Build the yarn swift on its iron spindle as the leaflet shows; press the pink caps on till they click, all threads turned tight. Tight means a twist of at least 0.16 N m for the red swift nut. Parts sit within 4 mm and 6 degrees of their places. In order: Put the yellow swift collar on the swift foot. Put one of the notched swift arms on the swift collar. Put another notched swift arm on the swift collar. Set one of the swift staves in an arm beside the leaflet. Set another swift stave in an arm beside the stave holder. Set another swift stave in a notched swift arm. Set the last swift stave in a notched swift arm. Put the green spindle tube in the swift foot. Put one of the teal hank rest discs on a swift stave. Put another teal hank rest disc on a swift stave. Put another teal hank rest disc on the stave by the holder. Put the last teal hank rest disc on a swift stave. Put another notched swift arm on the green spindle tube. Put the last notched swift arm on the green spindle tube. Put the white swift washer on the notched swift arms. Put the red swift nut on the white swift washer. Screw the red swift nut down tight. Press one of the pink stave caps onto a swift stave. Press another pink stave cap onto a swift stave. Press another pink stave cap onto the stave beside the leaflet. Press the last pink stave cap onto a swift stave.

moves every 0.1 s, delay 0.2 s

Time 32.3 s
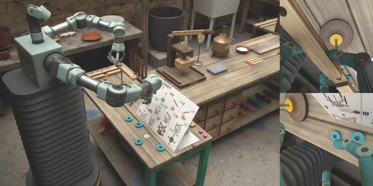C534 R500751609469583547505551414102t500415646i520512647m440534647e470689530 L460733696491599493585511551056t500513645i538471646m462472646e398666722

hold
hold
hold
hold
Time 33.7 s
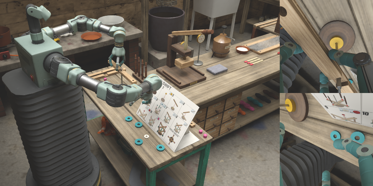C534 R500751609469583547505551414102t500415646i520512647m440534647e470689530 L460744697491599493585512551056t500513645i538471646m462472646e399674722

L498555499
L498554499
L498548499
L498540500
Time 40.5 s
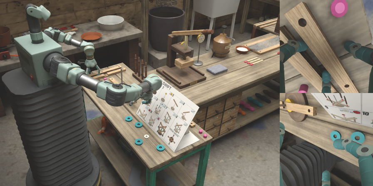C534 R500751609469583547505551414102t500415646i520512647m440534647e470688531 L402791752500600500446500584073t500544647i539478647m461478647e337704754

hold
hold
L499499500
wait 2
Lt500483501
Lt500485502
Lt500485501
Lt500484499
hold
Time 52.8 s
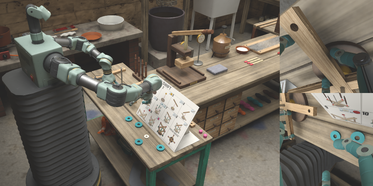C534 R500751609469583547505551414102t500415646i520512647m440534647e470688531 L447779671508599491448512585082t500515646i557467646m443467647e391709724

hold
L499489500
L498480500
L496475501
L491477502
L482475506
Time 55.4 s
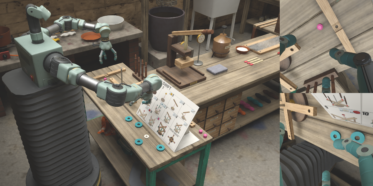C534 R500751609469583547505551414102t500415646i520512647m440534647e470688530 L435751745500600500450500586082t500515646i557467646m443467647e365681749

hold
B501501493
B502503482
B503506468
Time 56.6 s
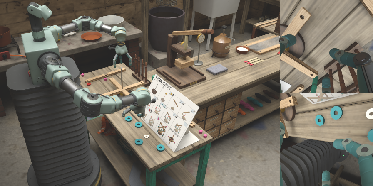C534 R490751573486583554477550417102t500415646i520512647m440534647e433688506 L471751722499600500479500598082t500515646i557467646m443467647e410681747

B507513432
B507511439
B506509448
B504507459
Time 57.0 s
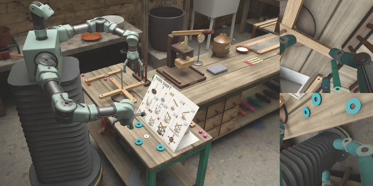C534 R476752551497583556460551424102t500415646i520512647m440534647e408688498 L491751701499600501501499600082t500515646i557467646m443467647e435681739

B503506471
B502503483
hold
hold
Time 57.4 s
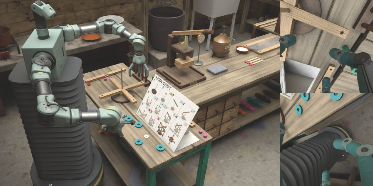C534 R468752541504583556452551429102t500415646i520512647m440534647e396688496 L499751688500600501512499599082t500515646i557467646m443467647e446681733

hold
hold
hold
L501493507t500510500i497502500m503502500
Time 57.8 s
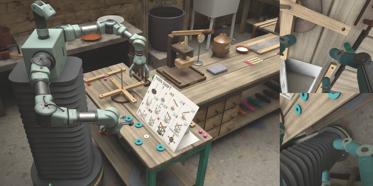C534 R467751540504583556451551429102t500415646i520512647m440534647e396688496 L499751688500600501513499599082t500515646i557467646m443467647e446681733

L503486514t500511500i490506500m510506500
L506478524i489506500m510506500
L508475533i489506500m510506500
L512474543i489506500m510506500
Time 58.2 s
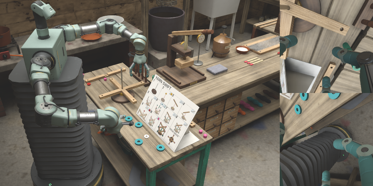C534 R468751540504583556451551429102t500415646i520512647m440534647e396688496 L500748691500600501513500599079t500524646i551471646m449470647e445678735

L515476550500499500500i490506500m510506500
L517483552i490506500m510506500
L517492550i490506500m510506500
L514503542500499499500i490506500m510506500
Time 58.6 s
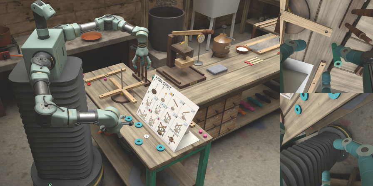C534 R467751540504583556451551429102t500415646i520512647m440534647e396688496 L505740705500600500512500599061t500526646i538478646m461477647e442674739

L510510532i490506500m510506500
L505515520t500499500i499501500m501501500
L502515511t500491498i491505497m509505497
L500511504500500500500t500500501i497502500m503502500
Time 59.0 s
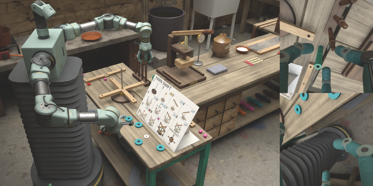C534 R468751540504583556451551429102t500415646i520512647m440534647e396688496 L510741719500600500511500599044t500526646i527484647m472484647e442675740

Li497502501m503502501
Lt500502500i499501500m501501500
Lt500502500i499500500m502501500
hold
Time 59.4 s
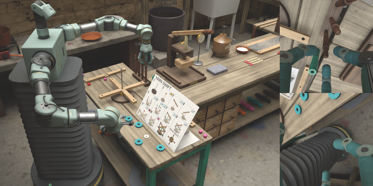C534 R467751540504583556451551429102t500415646i520512647m440534647e396688496 L511745721500600500511500599037t500525647i523487646m476486646e442677739

L498500501
L498504501
L498510501
L498515500
L498519500
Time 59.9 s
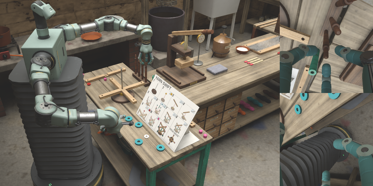C534 R467751540504583556451551429102t500415646i520512647m440534647e396688496 L511746721500600500511500599036t500526647i523487646m478487646e442678739

L498520500
L498520501
L498519501
L499517501
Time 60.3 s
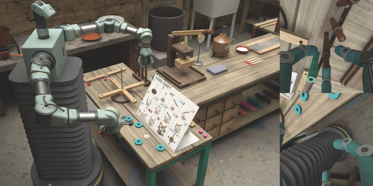C534 R467751540504583556451551429102t500415646i520512647m440534647e396688496 L510753721500600500511500599036t500526647i523487646m478487646e443682739

L498514501
L499511501
hold
hold
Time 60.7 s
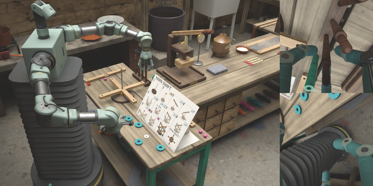C534 R467751540504583556451551429102t500415646i520512647m440534647e396688496 L511759721500600500511500599036t500526647i523487646m478487646e443686738

L498499500
L498499500
hold
Lt500496500i497502500m503502500
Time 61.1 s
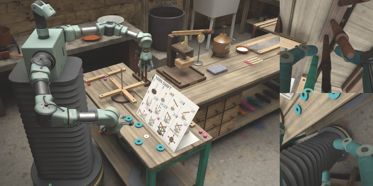C534 R467751540504583556451551429102t500415646i520512647m440534647e396688496 L510760721500600500511500599036t500526647i523487646m478487646e443686738

Lt500495500m504502500
Lt500495500i497502500
Lt500495500i497502500m504502500
Lt500495500i497502500m504502500
Lt500495500i496502500m504502500
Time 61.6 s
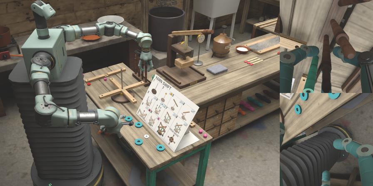C534 R467751540504583556451551429102t500415646i520512647m440534647e396688496 L510760721500600500511500599028t500521647i520488646m481489646e443686738

Lt500495500i496502500m504502500
Lt500495500i496502500m504502500
Lt500495500i496502500m504502500
Lt500495500i496502500m504503500
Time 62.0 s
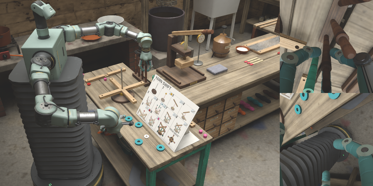C534 R467751540504583556451551429102t500415646i520512647m440534647e396688496 L510760721500600500511500599017t500514647i515491646m486491646e443686738

Lt500495498i494504497m506504497
Lt500484490i480512486m520512486
Lt500475482i469518474m531518473
Lt500473480i467520471m533519470
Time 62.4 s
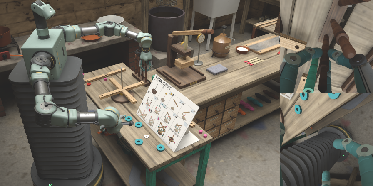C534 R467751540504583556451551429102t500415646i520512647m440534647e396688496 L510760721500600500511500599011t500511647i513492647m488493647e443686738

Lm533518471
Lt500475482m533517472
hold
hold
L499490501
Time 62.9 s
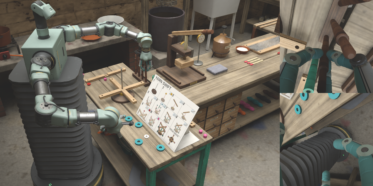C534 R467751540504583556451551429102t500415646i520512647m440534647e396688496 L510760721500600500511500599008t500509645i513492646m489494645e443686738

L499481500
L499474498
L498472493
L497469484
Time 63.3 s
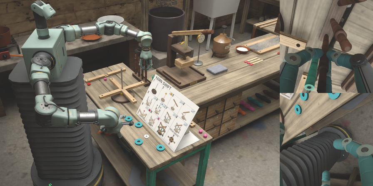C534 R468751541504583556451551429102t500415646i520512647m440534647e396688496 L511755720500600500511500599008t500509645i513492646m489494645e443684738

L496465473
L494461460499500500500
L491460449
L486463440
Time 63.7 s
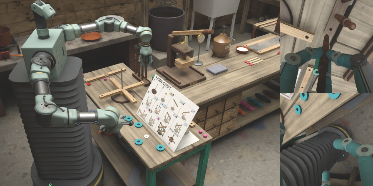C534 R467751541504583556451551429102t500415646i520512647m440534647e396688496 L510744712500600500511500599008t500509645i513492646m489494645e444677737

L483469435499500501500t500476483i467520471m533516472
L480477431
L477485430
L475493430499500501500
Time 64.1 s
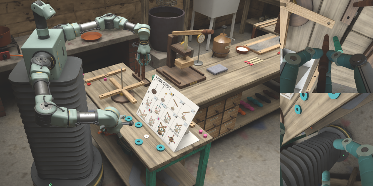C534 R467751540504583556451551429102t500415646i520512647m440534647e396688496 L505733690500600499511501599008t500509645i513492646m489494645e447670731

L473500431
L472508434498500501500
L473513439m534515472
L476518450
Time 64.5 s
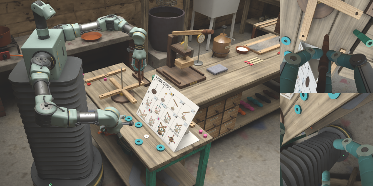C534 R467751540504583556451551429102t500415646i520512647m440534647e396688496 L496732665499600499511502599008t500509645i513492646m489494645e451671720

L480520461
L486519475
L492517486
L496511495
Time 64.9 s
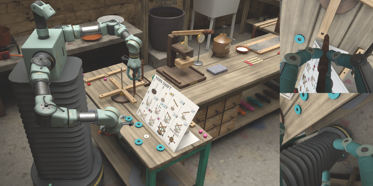C534 R467752540504583556451551429102t500415646i520512647m440534647e396688496 L489739649498600498511502599008t500509645i513492646m489494645e454676712

hold
hold
hold
Li466519470m534515472
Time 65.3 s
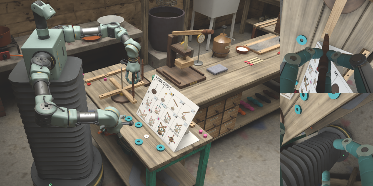C534 R467751540504583556451551429102t500415646i520512647m440534647e396688496 L488742648498600497511503599008t500509645i513492646m489494645e454678711

L499501502499500500500
L499503502
L500504502499500501500
L500505501499500501500
L499505501
L499505501
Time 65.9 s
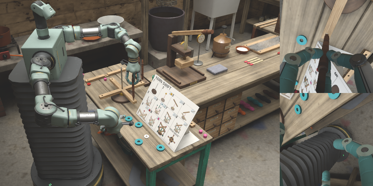C534 R467751540504583556451551429102t500415646i520512647m440534647e396688496 L489744648498600496511504599008t500509645i513492646m489493645e454679711

L499504501
L499505501
L499505501
L499505501
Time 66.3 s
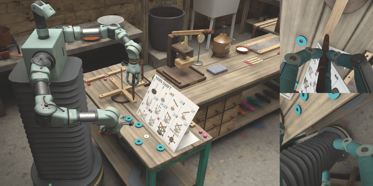C534 R467751540504583556451551429102t500415646i520512647m440534647e396688496 L489746648497600496511504599008t500509645i513492646m489493645e454681711

L499505501
L498505501
L498505501t500477484m535514472
L498504501
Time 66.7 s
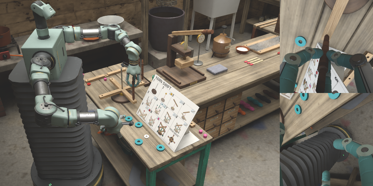C534 R467751540504583556451551429102t500415646i520512647m440534647e396688496 L489748648497600496511504599008t500509645i513492646m489493645e454682711

hold
L499500501
hold
L499499501
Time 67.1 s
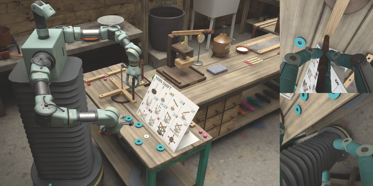C534 R467751540504583556451551429102t500415646i520512647m440534647e396688496 L489750648497600496511504599008t500509645i513492646m489493645e454683711

hold
Lt500482489i472515479m527513481
Lt500494497i489506495m510504495
Lt500501500i501500500m500499500
Lt500502500i501499500m499499500
Lt500503499i502499499m498498499
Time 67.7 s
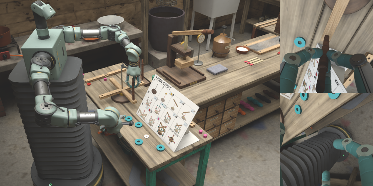C534 R467751540504583556451551429102t500415646i520512647m440534647e396688496 L489750648497600496511504599011t500510646i514492646m488493646e454683711

Lt500503499i502498499m497498499
Lt500513501i509494500m490494500
Li508495500m491495501
Lt500509501i504498501m494497501
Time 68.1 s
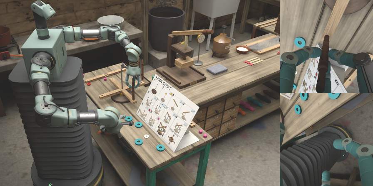C534 R467751540504583556451551429102t500415646i520512647m440534647e396688496 L489750648497600496511504599022t500516645i518489646m484490645e454683711

hold
hold
Lt500501500
hold
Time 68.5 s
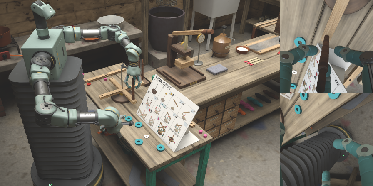C534 R467751540504583556451551429102t500415646i520512647m440534647e396688496 L489750648497600496511504599035t500525646i522487647m478487646e454683711

hold
L499488501
L499476501
L499464501
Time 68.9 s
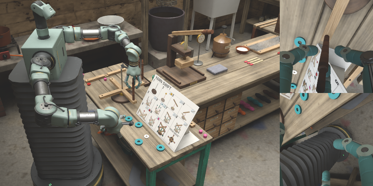C534 R467751540504583556451551429102t500415646i520512647m440534647e396688496 L489749648497600496511504599035t500526646i522487647m478487646e454683711

L498461501
L498463502
L499467504
L500471510
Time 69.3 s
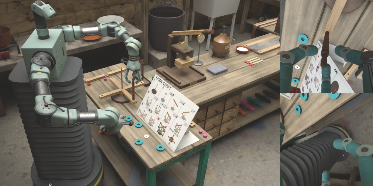C534 R467751540504583556451551429102t500415646i520512647m440534647e396688496 L489737648498600496511504599035t500526646i522487647m478487646e454675711

L501473519
L504472534
L505472547
L508474560501500500500
